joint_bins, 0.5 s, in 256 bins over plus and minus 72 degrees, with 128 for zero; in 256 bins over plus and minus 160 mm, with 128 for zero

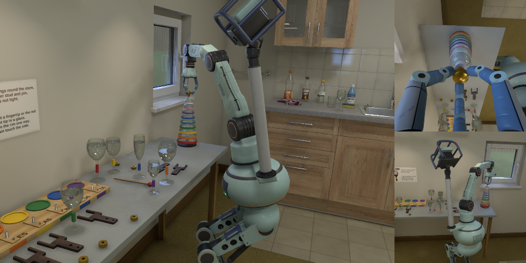R joints 69 24 61 11 92 163, 230 -486 342, 1 1 -100, -63 78 1, 26, tips 0 -20 146, 18 11 146, -20 9 146. Torso joints 154. Base. Camera 244 1582 611, -4 -97 -24, -100 3 4

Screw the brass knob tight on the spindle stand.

128 128 128 128 127 59 75 128 121 129 133 131 129 123 132 128 128 128 128 128
